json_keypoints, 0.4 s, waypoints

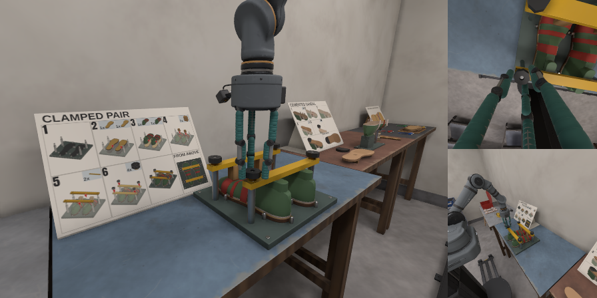R 449 238 146, 0 1 -100, 81 -59 0, 42. Base. Camera 147 557 311, 76 -60 -26, -62 -79 0
{"arm": {"points": [448.4, 237.4, 266.4, 423.8, 256.4, 146.4, 473.7, 219.9, 146.4]}, "base": [0.0, 0.0, 0.000]}

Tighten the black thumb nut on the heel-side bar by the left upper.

{"arm": {"points": [447.7, 238.6, 266.4, 416.5, 248.7, 146.4, 479.3, 229.0, 146.5]}, "base": [0.0, 0.2, 0.000]}
